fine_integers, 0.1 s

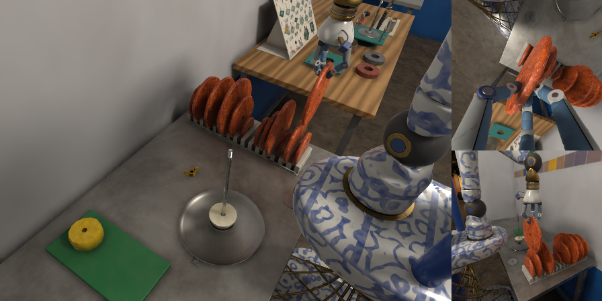R 305 -219 362, -1 -1 -100, 100 -2 -1, 4, tips 0 -17 146, 4 4 146, -6 5 143. Base. Camera 173 558 767, 33 -62 -71, -85 -53 7
30511,-21937,36166,-22417,-21997,167,440,0,-1704,14580,418,413,14553,-613,464,14339,0,0,0

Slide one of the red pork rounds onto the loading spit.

30584,-21868,34346,-22412,-21994,176,1633,-100,789,13083,-1595,-1488,12644,1649,-904,12485,0,-3,0
